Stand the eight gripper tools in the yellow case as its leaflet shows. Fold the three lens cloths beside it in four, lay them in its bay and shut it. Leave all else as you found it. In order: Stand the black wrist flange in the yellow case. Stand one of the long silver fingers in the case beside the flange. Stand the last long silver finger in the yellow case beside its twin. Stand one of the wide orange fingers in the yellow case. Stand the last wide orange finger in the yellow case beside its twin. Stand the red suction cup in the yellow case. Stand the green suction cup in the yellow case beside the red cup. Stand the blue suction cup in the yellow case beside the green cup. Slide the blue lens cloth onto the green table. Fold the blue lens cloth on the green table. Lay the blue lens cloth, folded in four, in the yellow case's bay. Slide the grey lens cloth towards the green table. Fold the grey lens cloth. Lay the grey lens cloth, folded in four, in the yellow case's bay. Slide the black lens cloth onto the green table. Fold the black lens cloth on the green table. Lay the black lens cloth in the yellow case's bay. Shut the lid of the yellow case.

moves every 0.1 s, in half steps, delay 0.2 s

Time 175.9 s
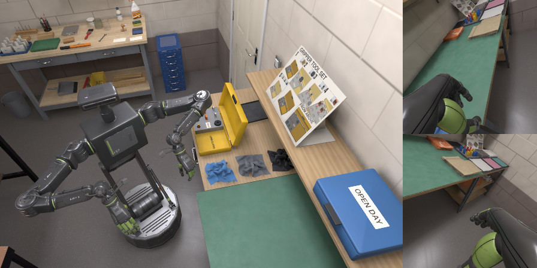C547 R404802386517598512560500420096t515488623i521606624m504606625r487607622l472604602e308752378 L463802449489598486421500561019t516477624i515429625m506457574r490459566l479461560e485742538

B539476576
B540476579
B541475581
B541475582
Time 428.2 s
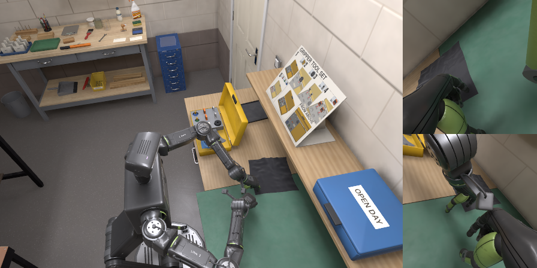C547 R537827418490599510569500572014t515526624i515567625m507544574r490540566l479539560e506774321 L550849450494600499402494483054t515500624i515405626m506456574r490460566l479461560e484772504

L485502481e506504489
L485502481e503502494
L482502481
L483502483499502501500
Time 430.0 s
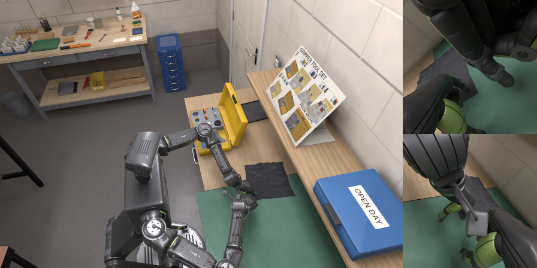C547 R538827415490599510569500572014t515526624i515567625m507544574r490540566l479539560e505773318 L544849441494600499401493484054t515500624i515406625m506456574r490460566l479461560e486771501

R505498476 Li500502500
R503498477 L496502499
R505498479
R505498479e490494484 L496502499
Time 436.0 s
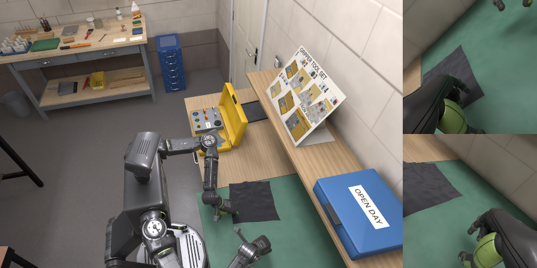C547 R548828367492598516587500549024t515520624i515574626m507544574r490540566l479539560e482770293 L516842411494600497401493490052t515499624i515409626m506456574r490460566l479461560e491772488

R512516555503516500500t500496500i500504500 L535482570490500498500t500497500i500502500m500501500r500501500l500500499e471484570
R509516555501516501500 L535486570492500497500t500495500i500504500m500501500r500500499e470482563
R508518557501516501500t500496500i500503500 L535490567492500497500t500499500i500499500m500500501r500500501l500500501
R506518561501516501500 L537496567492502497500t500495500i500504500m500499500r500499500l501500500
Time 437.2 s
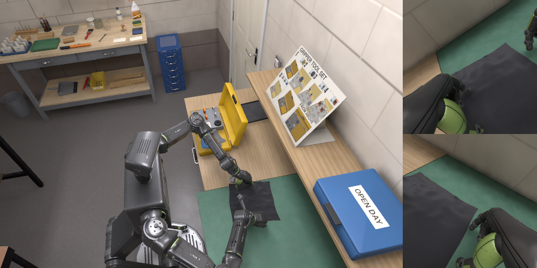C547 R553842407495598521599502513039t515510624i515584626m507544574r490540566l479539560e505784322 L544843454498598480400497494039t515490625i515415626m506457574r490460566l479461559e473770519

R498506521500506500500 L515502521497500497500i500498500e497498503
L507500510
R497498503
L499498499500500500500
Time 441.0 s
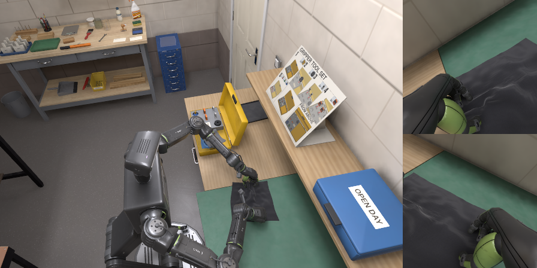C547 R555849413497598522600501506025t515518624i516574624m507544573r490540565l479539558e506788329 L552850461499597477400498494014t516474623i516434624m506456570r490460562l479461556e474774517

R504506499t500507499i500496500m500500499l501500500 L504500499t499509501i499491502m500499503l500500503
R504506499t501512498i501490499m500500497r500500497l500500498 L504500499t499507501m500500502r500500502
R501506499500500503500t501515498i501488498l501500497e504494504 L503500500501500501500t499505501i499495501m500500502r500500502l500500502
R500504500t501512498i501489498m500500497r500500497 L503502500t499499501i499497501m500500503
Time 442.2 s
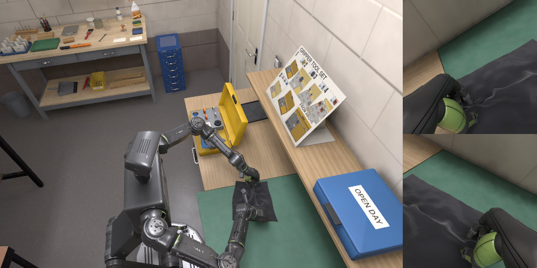C547 R558849413496598522600503506005t516532623i516560623m506544568r490540560l479539554e507787331 L555850461498597477400497494000t516462621i517444622m506456568r491460561l479460555e475774516

R503502497t500504500i500501501m500501503l500500503 L504498499t500502501i500498501m500499498l500499498
R504504499t501511498i501495499m500501499r500501499l500500499 L503500500501500501500t500499500i500501500
R504504499t501514496i501491497m500500497r500500497 L503500500t500497500i500503500r500498499l500499499
R501502499500500503500t501511497i501492498m500500497r500500497l501501497 L503500500t500498500i500501500
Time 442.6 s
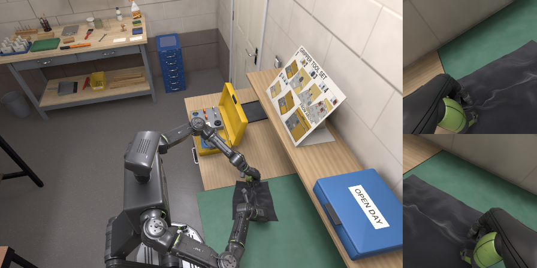C547 R559849413496597522600503506005t516531624i516560624m507543573r490540565l479539559e508787331 L556850461498597477400497494001t515465623i516441624m506456565r490459558l479460553e476774515

R501500499m500500497r500500497 Lt500497500i500502500
R503500500t500505499m500500497r500500497l501501498 L501500501t500496499i500503499m500500499r500499499
R503500500t500506498i501495498m500500497l500500498 L503500500t500494499i500505499m500500498
R503500500t500507498m500500497r500500497l500500498 L503500500t500496499i501503499l500499499e507494493
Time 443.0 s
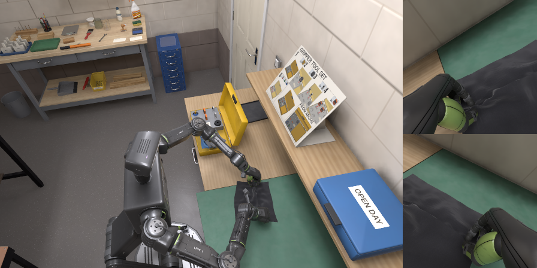C547 R560849413495597522600504506000t517540622i517554623m507543569r490541561l479540556e508787331 L557850461498597478400496494000t516462623i516444624m506456565r490458557l478459552e476774514

R503500500t500507498m500500497l500500498 L503500500t500498500i500502500e507494493
R503500500m500500497r500501498l500501498 L503500500t500496499i501504499
R504500499m500501498r500501498l500501498 L503500500499500501500t500495498i501505498r500500499
R503500500m500501498 L503500500t500492498i501507498m500499500
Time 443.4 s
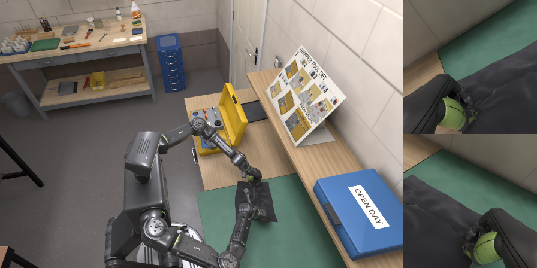C547 R560849413494597522600504506000t517541622i517554623m507544565r490540558l479541553e508787332 L558850461498597478400496494000t516461623i517445624m506456563r490457557l478458551e477773514

Rm500501499r499501499 Lt500491497i501508497
Li501509497
Rr500502499 L499500499t500490497
hold
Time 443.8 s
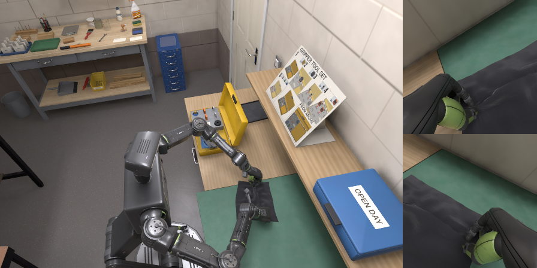C547 R561849413494597522600504506000t517541622i517555623m507545563r490543556l478541551e508787332 L558850461497597477400495494000t516460623i516445624m506455563r490457556l478458551e477773513

hold
Li502510496
Lt501490496
hold
R500498500 L499498499
L499496499
R497494500 L499494499
L497492500t500494498i501506498
R496492499 L497490500t500498499i500503499
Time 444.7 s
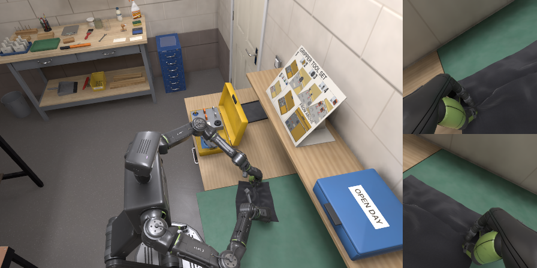C547 R561849413494597522600504506000t517541622i517555623m507545563r490543556l478541551e508787332 L558850461497597477400495494000t516460623i517445624m506455563r490457556l478458551e478773513

R494492500t500503499i500497499m500500502r499499502l500500501 L497490500m500501501r500500501l500501501
R492492500t499495501i499504501m500500504r500498506l501497503 L497492500
R492494500t499490502i498509502m500498508r500499506l501498505 L499492499m500501502l501501501
R493496498500500497500t499486502i498512502m499499509r500498507l500499504 L499492499r500500501
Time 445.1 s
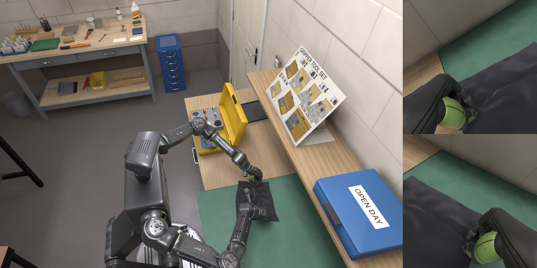C547 R560848414494597522600504506000t516540622i517555623m507545565r490542558l478540553e508787331 L558848461497597477400495494000t516460623i516445624m507456564r490457557l478459552e477772514

R493496498t500490502i499508502r500499505l500500503 L499492499
R490496498t500493501i500506501m500500502r500499503 L497492500
R492496500i500503500m500500501l500500502 L497492500
R492496500t500496500i500504500r500500501 L497492500
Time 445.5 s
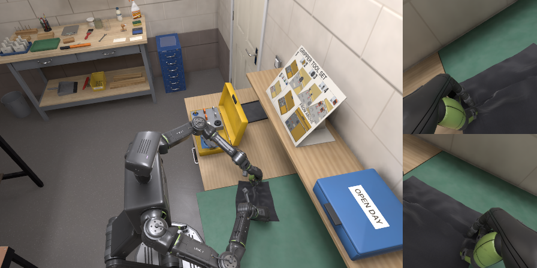C547 R559848413496597522600503506014t515527625i515567626m506543573r490540565l478539557e508787330 L558847461497597477400495494000t516460623i516445624m507456565r490457558l479459552e477771514

R492494500t500496500l500500502 L499492499
R493494498500500497500t500495500i500504500l501500501 L500492500
R493496498t500496500i500504500
R490496498t500496500i500504500 L497494500
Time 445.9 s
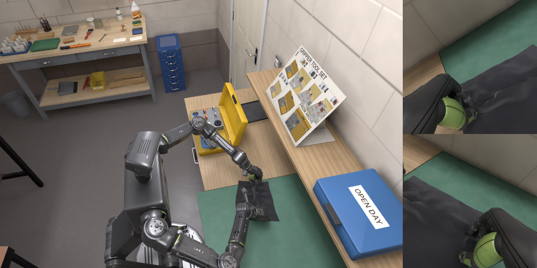C547 R558847413496597522600502506020t515522625i516571626m506543574r490540566l478539559e507787330 L558846461497597477400495494000t516460623i516445624m507456565r490457558l479459552e477771514

R490496498t500496500i500504500 L497492500
R492496500t500495500i499504500 L497492500
R492496500500500497500t500495500i499504500 L497492500
R492494500t500496500i500504500 L499492499
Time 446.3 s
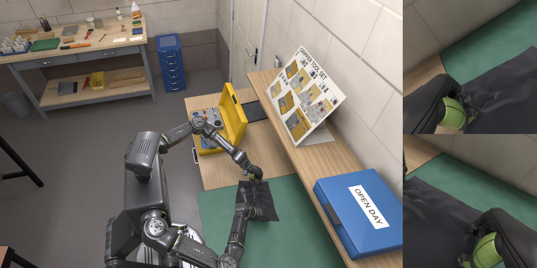C547 R556847413497598522600502506028t515517625i515577626m506543574r490540566l479539559e507787329 L558845461497597477400496494000t516460623i516445624m507456565r490457558l479459552e477770514

R493496498t500497500i500504500
R494496500t500497500 L496496499
R494498500 L497496500
hold
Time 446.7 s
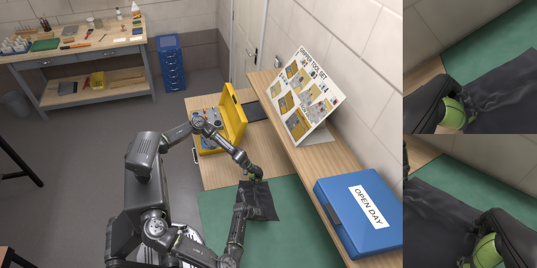C547 R555846413498598522600501506035t515512625i515581626m506543574r490540566l479539559e507787328 L558844461497597477400495494000t516460623i516445624m507456565r490457558l479459552e477770514

L497496500
hold
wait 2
R497498500500504500500
R499500501500508500500
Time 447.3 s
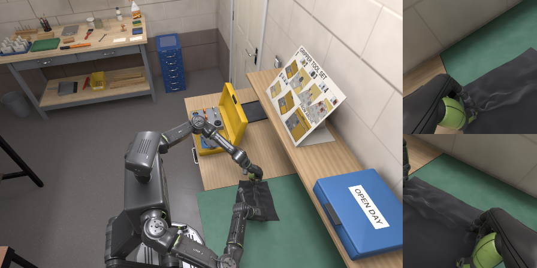C547 R555846413498598522600501506036t515511625i515582626m506543574r490540566l479539559e507787328 L558844461497597477400495494000t516460623i516445624m507456565r490457558l479459552e477770515

R499502504501512499500
R499502504501514499500e505502517
R499506504500512500500
R500508503499508499500
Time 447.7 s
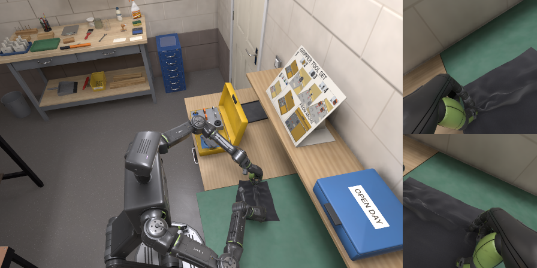C547 R555847414500597523600501498036t515511625i515582626m506543574r490540566l479539559e507788330 L558844461497597477400495494000t516460623i516445624m507456565r490457558l479459552e477770515

R497510500
R497506500500502500500 L499498499
R499504499
R499504499
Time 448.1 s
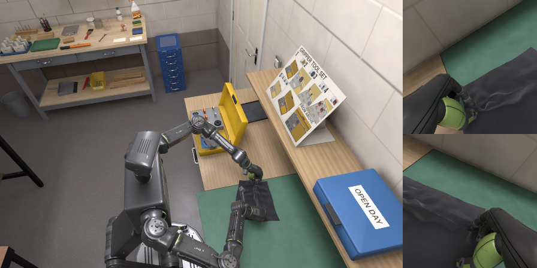C547 R555849414501597522600500494036t515511625i515582626m506543574r490540566l479539559e507789332 L558844461497597477400495494000t516460623i516445624m507456565r490457558l479459552e477770514

Ri500501500
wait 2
R499504499i500500499
R501504499t500506500i500494500r500500499
R503504500t501512499i501489499m500500497r500500497l500500498
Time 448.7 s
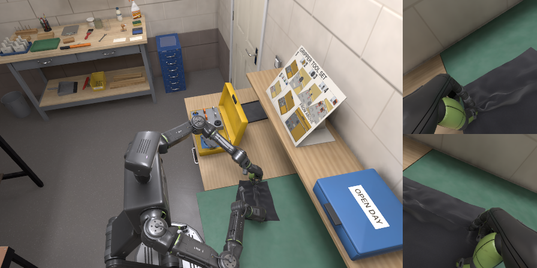C547 R555849414501597522600500494037t515510625i515581625m506543574r490540566l479539559e507789332 L558844461497597477400495494000t516460623i516445624m507456565r490457558l479459552e477770514

R503504500t501517498i501486499
R501504499t501516498i501487498m500500497r500500497l501500497
R503504497t500513498i501489498m500500497r500500497
R503502497i500493499m500500497r500500497l501501498
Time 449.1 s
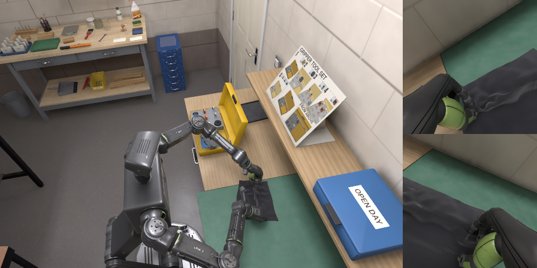C547 R556849414501597522600500494016t516524623i516567624m506543571r490540563l479539557e507789332 L558844461497597477400495494000t516460623i516445624m507456565r490457558l479459552e477770514

R504502499t499504500i500497500m500500497r500500497l500500498
Rt499500501i499501501m500500497r500500497l500500498
R501502499l500500498
R503502497t499498501i499503501m500500501r500500501l500500501
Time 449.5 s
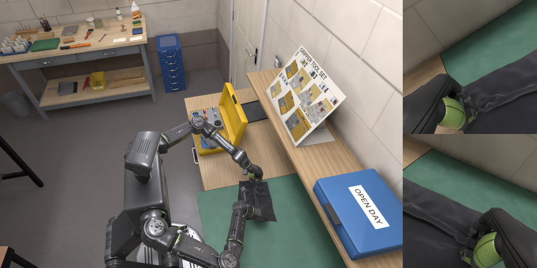C547 R557849414501597522600500494008t516530623i516562623m506543567r490540560l479540554e508789333 L558844461497597477400495494000t516460623i516445624m507456565r490457558l479459552e477770514

R504504499499500501500t499497501i499504501m500500505l500500504
R504504499t499497501i499505501m500500504r499501505l500499503
R503504497500500500500t499500500m500500506r500500506l500500504
R503504497t500506499i500497500m500500503r500500504
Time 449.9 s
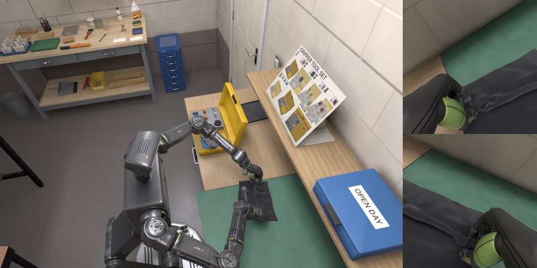C547 R558849414500598522600501494012t516527624i515565624m506543570r490540562l479539557e508789333 L558844461497597477400495494000t516460623i516445624m507456565r490457558l479459552e477770514

R503506497t500512497i501491498m500501499r500501499l500501499
R503506497t501514496i502489497m500500497r500500497l501500497
R501504499t500511497i501491497m500500497r500500497l501501497
R501502499m500500497r500500497l501501498
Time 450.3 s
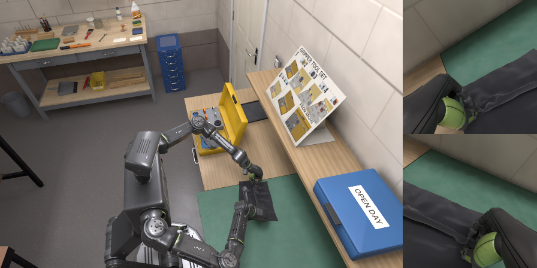C547 R559849414501597522600501494000t516536622i517558623m506543570r490540563l479540557e508789333 L558844461497597477400495494000t516460623i516445624m507456565r490457558l479459552e477770514

R501500499m500500497r500500497l500500498
R504500499i501496500m500500497r500500497l500500498
R506500497t500504499m500500497r500500497l500500498
R504500499t500505499i500495499m500500497l500501498
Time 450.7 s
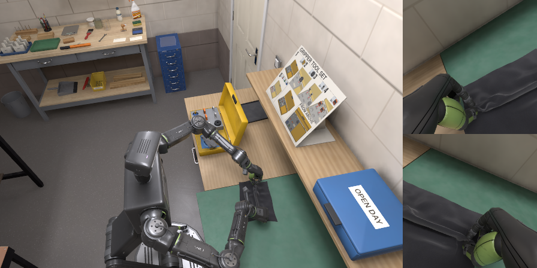C547 R560850414500597522600501494000t516539621i517555622m507543567r490540560l479540554e508789334 L558844461497597477400495494000t516460623i516445624m507456565r490457558l479459552e477770514

R503502497t500507499i500495499m500501498r500501498l500501498
R503502497i501495498m500501498
R503502497499500501500t500508498i501494498l500501499
R504502499i501493498m500501499r499501499
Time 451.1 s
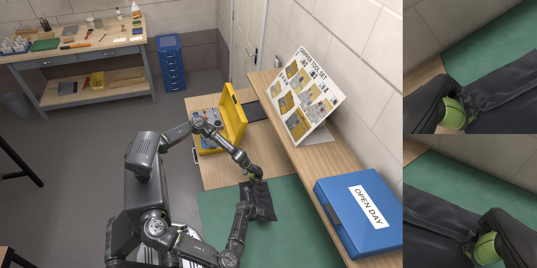C547 R561849414501597522600501494000t516539622i517555623m507544564r491541557l478541552e508789334 L558844461497597477400495494000t516460623i516445624m507456565r490457558l479459552e477770514

R504504499
Rr499501499
Rt500509497i501492497r500502499
hold
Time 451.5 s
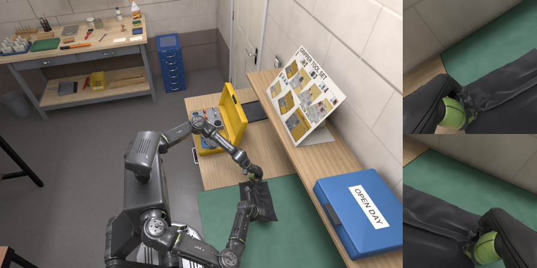C547 R562849414500598522600501494000t516539622i517554624m507545563r490543556l478542551e508789334 L558844461497597477400495494000t516460623i516445624m507456565r490457558l479459552e477770514

hold
R499500499 L499496499
R499498499500498500500 L499494499
R499492499 L499492499
R499486499500498500500 L497490500501500499500
R497480500500496500500t500505499i501496499 L497488500
R497478500500496500500t500501500i500499500 L497488500
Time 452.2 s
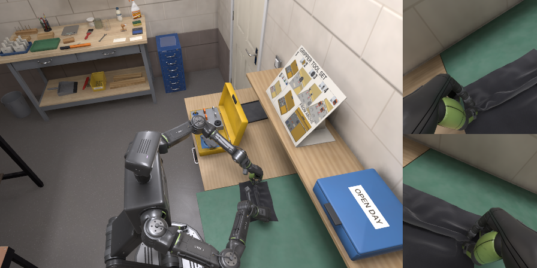C547 R562849414500598522600502495000t516539622i516555624m507545563r490543556l478542551e508788334 L559843461497597477400495494000t516460623i516445624m507456565r490457558l479459552e477769515

R497478500500496500500m500500501r500499501l501499501 L497488500
R499478499500496500500t500502500m500499502 L497488500500500497500
R500478500500496500500r500499501 L497486500
R499478501500496500500r500500501l500500501e504484499 L499486499
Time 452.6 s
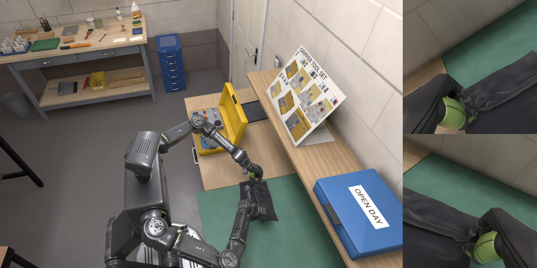C547 R562844414499598522600502498000t516539623i516555624m507545563r490543556l478542551e509786333 L558841461498597478400496494000t516460623i516445624m507456565r490457558l479459552e476768515

R497476500500496500500i501497499 L499488499
R499476499500496500500m500500501 L497488500
R497480500t500503499i500497499 L497488500500500497500
R497484500501498499500 L499490499
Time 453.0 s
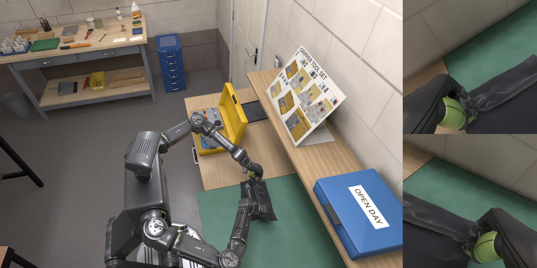C547 R562840414498598522600502501000t516540623i517555624m507544564r490542558l478541552e509783332 L558838461499597478400497494000t516460623i516445624m507456565r490457558l479459552e476767516

R499488501
R500492500500498500500 L497494500
R499494499
hold
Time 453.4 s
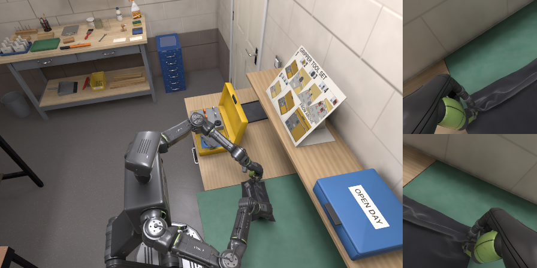C547 R562837414498597522600501502000t516540623i516555624m507544565r490542558l478541553e509782331 L558837461500597478400498494000t516460623i516445624m507456565r490457558l479459552e476767516

hold
hold
R499494499 L499494499
R499490499 L499490499
R497484500 L499484499
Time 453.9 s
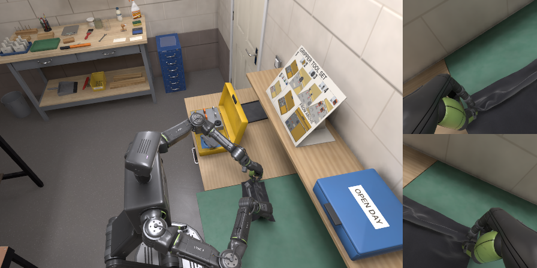C547 R562837414498598522600501503000t516540623i516555624m507544565r490542558l478541553e509782331 L558837461500597478400498494000t516460623i516445624m507456565r490457558l479459552e475767516

R497482500 L497482500
R497478500 L497478500
R497474500e501496501 L497474500e500484500
R499472499e503484500 L497472500e500482500
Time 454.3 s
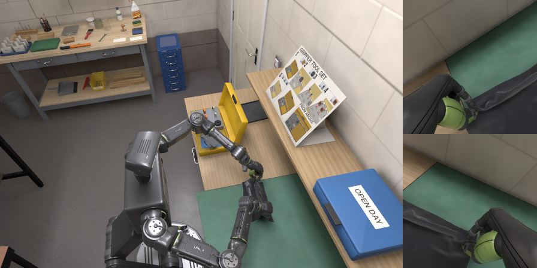C547 R562834414498598522600501503000t516540623i516555624m507544565r490542558l478541553e509780331 L558834461500597478400498494000t516460623i516445624m507456565r490457558l479459552e475765517

R499474499 L497474500e500488500
R499474501500500497500e503488500 L499476499e499490501
R499476501e503490503 L499476499500500497500e497490500
R497474500e501490499 L496474499
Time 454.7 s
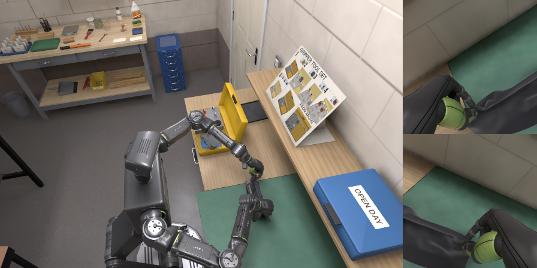C547 R562828414498598522600501503000t516540623i516555624m507544565r490542558l478541553e510777330 L558828461500597478400498494000t516460623i516445624m507456565r490457558l479459552e475762517

R499470499 L497470500
R497474500 L497474500
R497474500 L499472499
R497474500 L499474499
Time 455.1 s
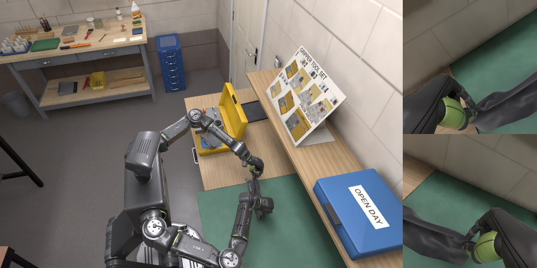C547 R562823414499598522600500503000t516540623i516555624m507544565r490542558l478541553e510775330 L558823461501598478400500494000t516460623i516445624m507456565r490457558l479459552e474759518

R499472499 L497474500
R499476499 L497476500
R497480500 L499480499
R497486500 L499486499
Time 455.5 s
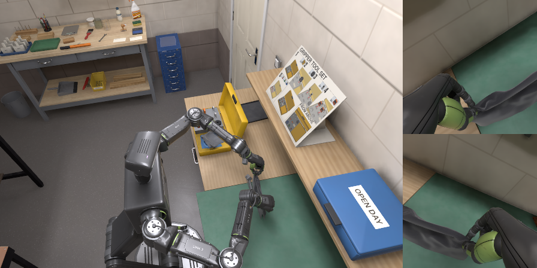C547 R562818414499597522600500503000t516540623i516555624m507544565r490542558l478541553e510773330 L558818461501598478400500494000t516460623i516445624m507456565r490457558l479459552e473757518

R499488501 L497490500
L497494500
R499496499
hold
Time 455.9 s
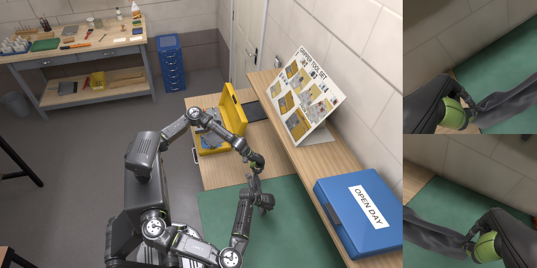C547 R562815414499598522600500503000t516540623i516555624m507544565r490542558l478541553e511772330 L558815461501598478400500494000t516460623i516445624m507456565r490457558l479459552e473756518

hold
R497498500500500497500
hold
R497498500500500500500
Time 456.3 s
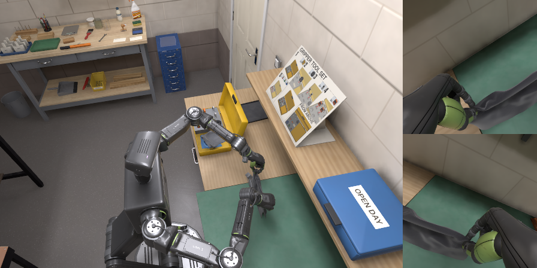C547 R562815414499598522600500503000t516540623i516555624m507544565r490542558l478541553e510772330 L558815461501598478400499494000t516460623i516445624m507456565r490457558l479459552e473756518

hold
hold
hold
hold
